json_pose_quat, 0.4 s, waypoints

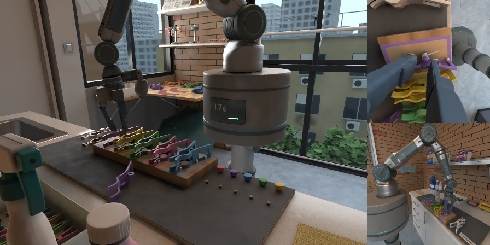R 436 -262 92, -10 5 -99, -90 43 11, 23. Base. Camera 967 414 347, -76 -58 -28, -60 80 -3
{"arm": {"position": [0.436, -0.262, 0.092], "rotation": [0.027, 0.534, -0.844, -0.050], "gripper": 0.023}, "base": [0.000, 0.000, 0.000]}

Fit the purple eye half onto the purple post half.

{"arm": {"position": [0.459, -0.225, 0.114], "rotation": [0.021, 0.500, -0.865, -0.044], "gripper": 0.015}}
